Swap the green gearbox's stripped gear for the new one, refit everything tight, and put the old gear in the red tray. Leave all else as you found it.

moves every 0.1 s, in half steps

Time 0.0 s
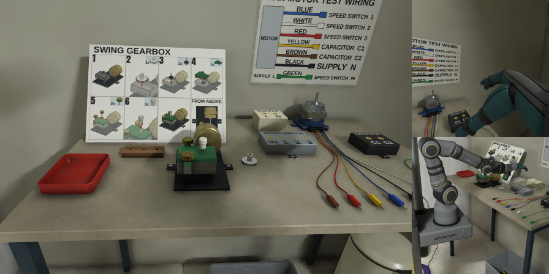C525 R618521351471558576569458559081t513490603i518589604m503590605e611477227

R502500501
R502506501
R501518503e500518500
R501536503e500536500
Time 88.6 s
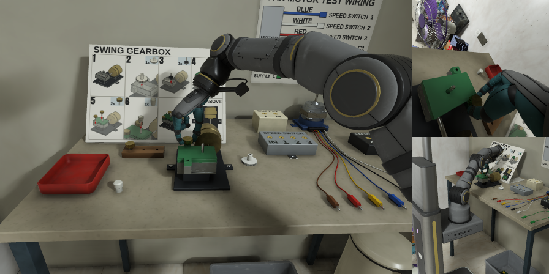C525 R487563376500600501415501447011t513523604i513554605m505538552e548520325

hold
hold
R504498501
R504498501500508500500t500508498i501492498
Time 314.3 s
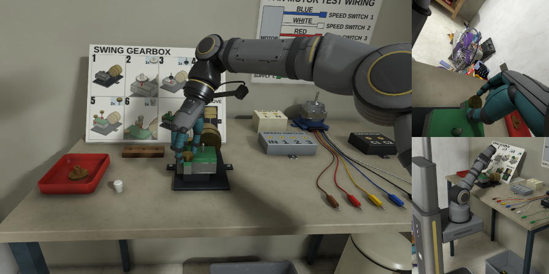C525 R488563357500600500444500417017t512519604i513560605m506536561e558518328

hold
Rt500504500i500496500
hold
Rt500504500
Rt500499500i500497500
Ri500497500
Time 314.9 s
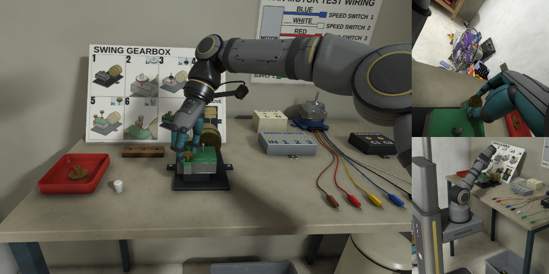C525 R488563357501600500444500417013t512520604i513555605m506536562e557518328

Ri500497500
Ri500496500
Rt500503500i500499500
Rt501514497i502488496m500501499
Rt503524492i504479491m500500497
Rt503529489i505474488
Rt503527489m500500497
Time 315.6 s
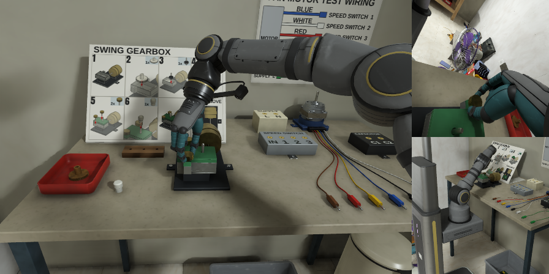C525 R488563358501600500444500417009t512523604i514553605m506536560e557518328

R501498498500532500500t504527489i503474487m500500497
R500498500502578501500
R500498500502616501500i505474488m500500497
R502498501500632500500
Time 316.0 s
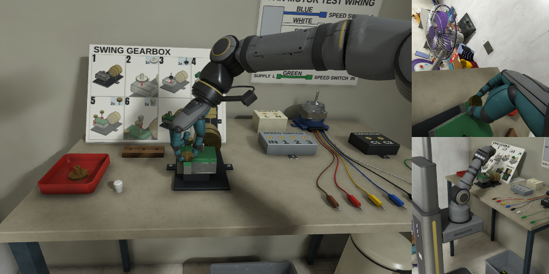C525 R488563358501600500412501452010t513522604i513552605m506536556e564509321

R502498501500636500500
R503498499500636500500m500500498
R503498499502604501500
R503498500500558503500
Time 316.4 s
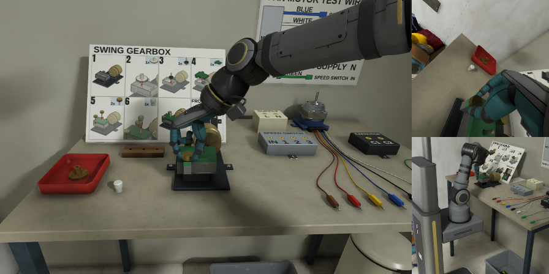C525 R488563358500600500403501524009t512523604i513553605m506537554e567498301

Rm500501499
hold
hold
R503498499500512500500
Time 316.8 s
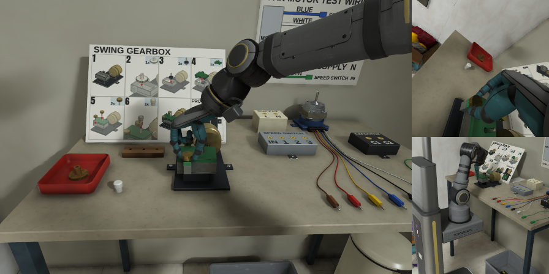C525 R488563358500600500404500528010t512523604i513553605m506537553e567497299

R503498499500524500500
R503498499500536500500
R503498499501542498500
R503498499501546498500
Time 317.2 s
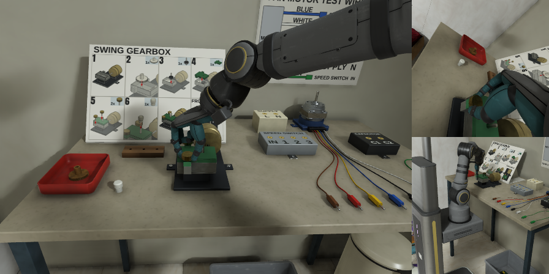C525 R488563358500600500413500549010t512523604i513553605m506537553e567496295

R503498499500548500500
R503498499500548500500
R503498499500548500500
R503498499500548500500
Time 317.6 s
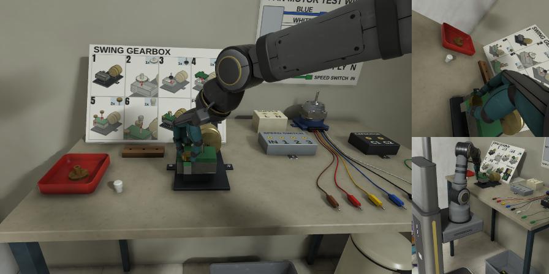C525 R488563358500600500430500572009t512523604i513553605m506537553e566495291

R503498499500548500500
R503498499500548500500
R501498498501548498500
R503498499501548498500
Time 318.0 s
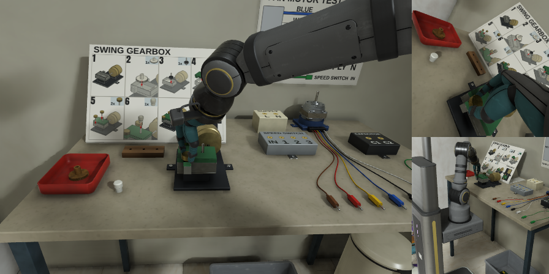C525 R488563358500600500454500589009t512523604i513553605m506537553e564495291

R503498499501546498500
R503498499500542500500
R501498498500536500500
R501498498500532500500
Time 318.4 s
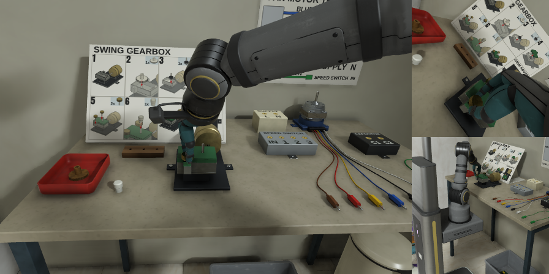C525 R488563358500600500477500597009t511523604i513553605m506537553e562496293

R503498499500530500500
R504498498498530499500
R504498498498528499500t507526490m500500499
R502498497498522499500
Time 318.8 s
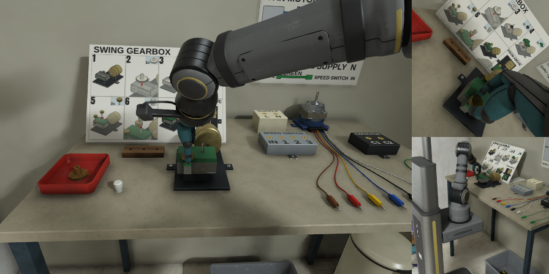C525 R488563358500600500493500600009t512524604i513554605m506537553e560497295

R501498498500516500500
R501498498500512500500
R503498499500496500500
hold
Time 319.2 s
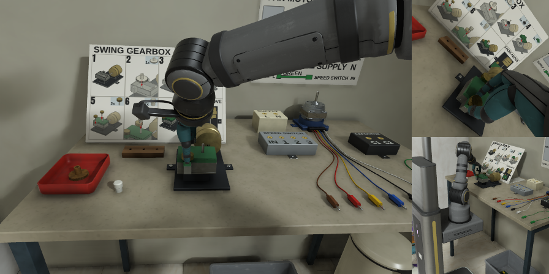C525 R488563358500600500499500600010t513523604i513553605m506537552e559497295

hold
hold
hold
R501498498500506500500
R501498498500512500500
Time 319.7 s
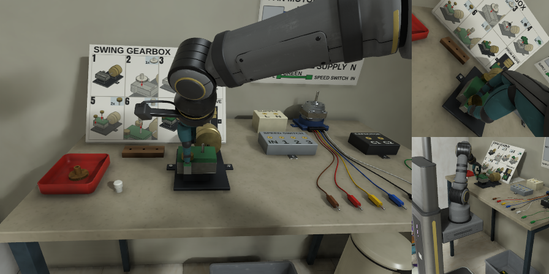C525 R488563358500600500497500600010t513523604i513553605m506537552e559497295

R501498498500518500500
R503498499500522500500
R503498499500524500500
R501498498498524499500
